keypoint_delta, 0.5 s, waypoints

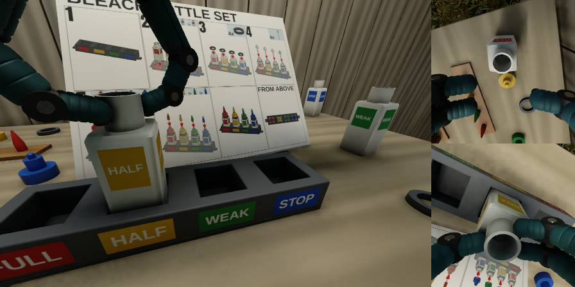R -73 32 118, -4 100 -3, -72 -5 -69, 21, tips 0 -22 130, 12 16 131, -12 17 131. L -603 -39 337, 0 100 -3, 6 3 100, 44, tips 0 31 129, 12 -30 130, -12 -30 130. Base. Head 0 25. Camera 148, 0 42 91, 100 0 0

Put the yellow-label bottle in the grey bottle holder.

R500496500503499504496499496t500497500i500504500m500503500 L500500500500500504500500495t500500500i500500500m500500500 B500500500
